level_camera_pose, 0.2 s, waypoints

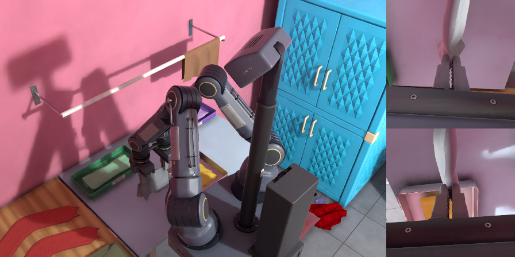R -101 1193 1154, -1 100 2, -66 -2 75, 4. L -186 1195 1077, -2 100 1, 67 2 -75, 3. Base. Camera 1351, 1 65 76, 100 -2 0
R475798538499600502434498575004 L453799519498600501567502425003 B500500500

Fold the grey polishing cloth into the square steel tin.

R476797548500600502434499575005 L455798528499600501567502425000
